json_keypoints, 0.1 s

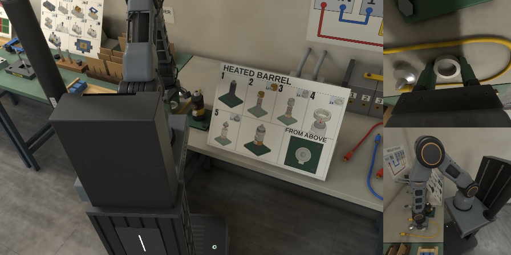R 392 0 836, 0 0 -100, -92 40 0, 51. Base. Camera -715 -283 1769, 71 14 -69, 10 -99 -10
{"arm": {"points": [392.8, -0.2, 956.0, 424.9, -14.4, 835.9, 360.0, 14.0, 836.1]}, "base": [0.0, 0.0, 0.000]}

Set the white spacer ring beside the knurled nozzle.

{"arm": {"points": [392.6, 0.0, 956.0, 435.2, -18.8, 835.8, 349.2, 18.7, 836.1]}, "base": [0.1, 0.0, 0.000]}
